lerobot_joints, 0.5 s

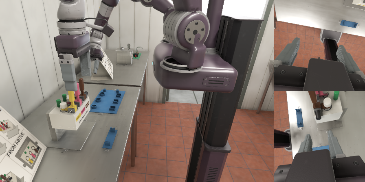R joints 14 53 15 84 -128 -52 35, 491 -154 279, 0 64 -77, 100 -1 -1, 40. L joints 21 10 11 122 1 37 -22, 349 299 427, 0 -1 -100, 0 -100 1, 94. Torso joints 972. Base. Camera 135 756 624, 10 -89 -44, -99 -12 2
{"right_j1.pos": 14.1, "right_j2.pos": 53.3, "right_j3.pos": 14.9, "right_j4.pos": 84.4, "right_j5.pos": -128.4, "right_j6.pos": -52.3, "right_j7.pos": 34.8, "right_grip.pos": 43, "left_j1.pos": 21.2, "left_j2.pos": 10.0, "left_j3.pos": 11.3, "left_j4.pos": 121.7, "left_j5.pos": 0.5, "left_j6.pos": 37.2, "left_j7.pos": -21.7, "left_grip.pos": 100, "t1.pos": 971.7, "forward.pos": 0.0, "left.pos": 0.0, "turn_left.pos": 0.0}

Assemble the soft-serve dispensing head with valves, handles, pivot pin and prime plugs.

{"done": true}
